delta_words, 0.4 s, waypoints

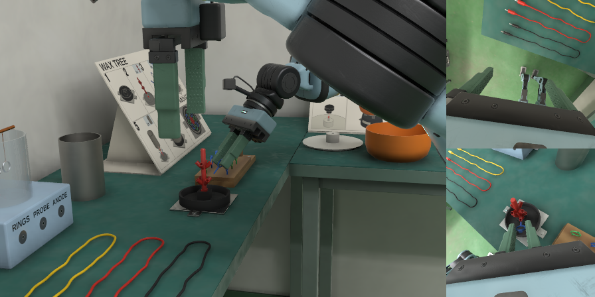R -9 333 1159, -58 72 -38, -52 3 85, 21. L -45 124 617, 0 100 0, 17 0 99, 110. Base. Camera 416, -1 26 97, 100 2 0

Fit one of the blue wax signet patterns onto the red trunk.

R left 2 down 2 near 1 tipaway 0 close 4 L right 0 B500500500
